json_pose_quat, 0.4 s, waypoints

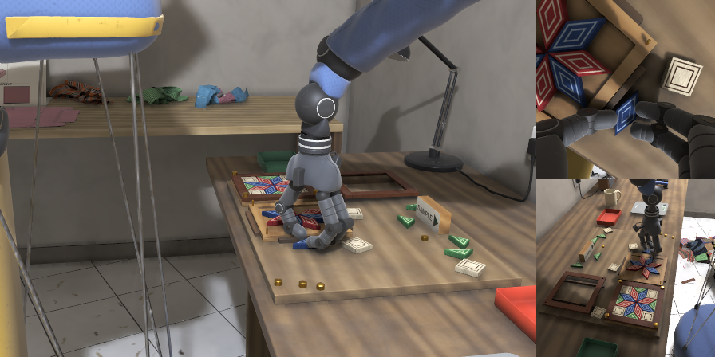R 454 -55 29, 0 0 -100, 46 -89 0, 19, tips 0 -22 158, 15 21 160, -15 17 159. Camera 3 -1044 497, 33 89 -30, 94 -34 3
{"arm": {"position": [0.454, -0.055, 0.029], "rotation": [0.001, -0.972, -0.237, 0.000], "gripper": 0.019, "thumb": [0.000, -0.022, 0.158], "index": [0.015, 0.021, 0.160], "middle": [-0.015, 0.017, 0.159]}}

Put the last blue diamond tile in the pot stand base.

{"arm": {"position": [0.461, -0.029, 0.057], "rotation": [0.000, -0.999, -0.050, 0.000], "gripper": 0.004, "thumb": [0.000, -0.018, 0.157], "index": [0.015, 0.015, 0.158], "middle": [-0.015, 0.015, 0.158]}}
